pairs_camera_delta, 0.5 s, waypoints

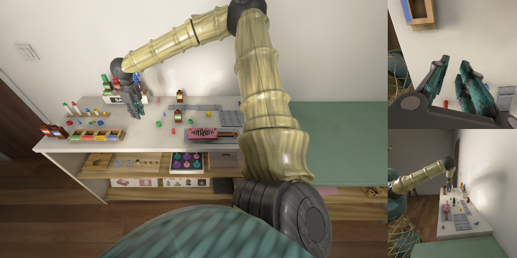R -292 -81 762, 0 70 71, 36 -66 65, 24. Base. Head -42 45. Camera 593, 0 -70 -71

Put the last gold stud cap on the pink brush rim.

position x=-107 y=-11 z=+19 rotation rx=+0.3 ry=+35.6 rz=+37.0 grip=+9 | base forward=+0 left=+0 turn_left=+0.0
